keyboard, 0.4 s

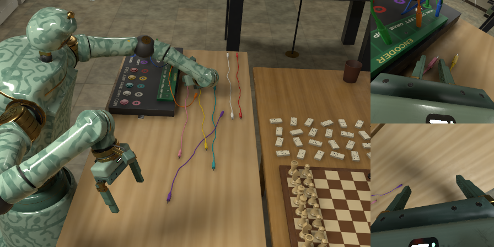R -146 847 817, 31 94 -15, -45 1 -89, 110. L 22 1061 1736, -37 50 78, 90 0 43, 31. Base. Camera 1840, 0 60 80, 100 -1 0

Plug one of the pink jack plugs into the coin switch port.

L> a1 f6 w4
